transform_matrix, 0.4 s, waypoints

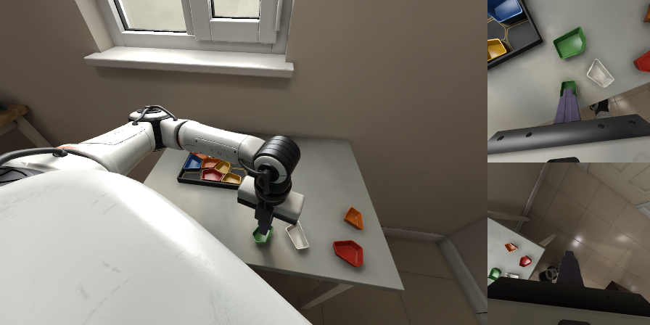R 430 -330 262, 1 0 -100, -59 -81 0, 0. L 329 148 44, 0 0 -100, 27 -96 0, 0. Base. Head 40 46. Camera 132 52 517, 53 45 -72, 64 -77 0
right matrix: 0.810 -0.587 0.005 0.430 -0.587 -0.810 -0.001 -0.330 0.005 -0.002 -1.000 0.262; gripper: 0.000
left matrix: 0.964 0.267 -0.002 0.329 0.267 -0.964 0.003 0.148 -0.002 -0.004 -1.000 0.044; gripper: 0.000
base: 0.000 0.000 0.000
head: 0.699 0.803

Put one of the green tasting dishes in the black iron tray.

right matrix: 0.809 -0.587 0.006 0.430 -0.587 -0.809 0.000 -0.330 0.005 -0.003 -1.000 0.262
left matrix: 0.964 0.267 -0.001 0.329 0.267 -0.964 0.003 0.148 -0.001 -0.003 -1.000 0.024
head: 0.696 0.803
